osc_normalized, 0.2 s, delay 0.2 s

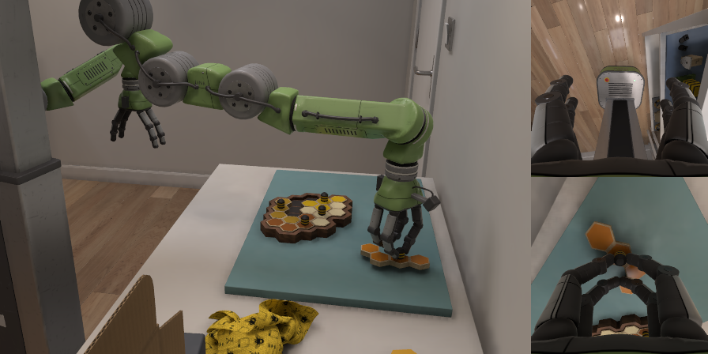R 126 -792 58, 0 0 -100, -86 51 0, 12, tips 18 -13 146, 18 15 146, -18 6 142, -18 -5 142. L 389 16 97, 0 0 -100, 0 -100 0, 126, tips 18 74 147, 18 -74 147, -18 -74 147, -18 74 147. Base. Camera -837 -947 579, 85 38 -37, 41 -91 0

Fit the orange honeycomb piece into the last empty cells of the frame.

[0.151, 0.257, 0.093, -0.002, -0.012, -0.406, 1.00, 0.000, -0.006, 0.006, 0.000, 0.006, 0.006, 0.000, 0.007, 0.006, 0.000, -0.007, 0.001, 0.000, 0.000, 0.000, 0.000, 0.000, 0.000, -1.00, 0.000, 0.000, 0.000, 0.000, 0.000, 0.000, 0.000, 0.000, 0.000, 0.000, 0.000, 0.000, 0.000, 0.000, 0.000]
